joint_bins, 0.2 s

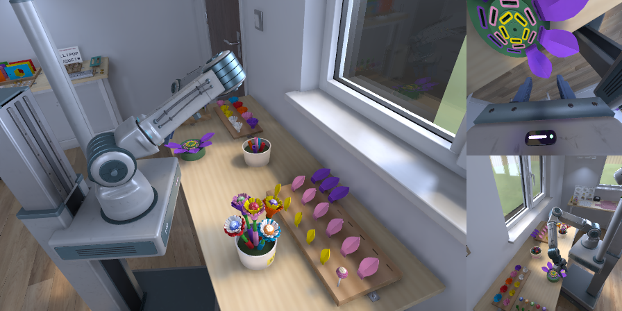R joints -24 67 70 114 -46 55 -58, 92 416 75, -43 -12 -90, -8 -98 16, 51. Torso joints 519. Base. Camera 410 -601 704, -4 81 -59, 100 -1 -9

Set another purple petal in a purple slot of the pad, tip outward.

140 120 133 134 134 126 133 117 128 128 128 128
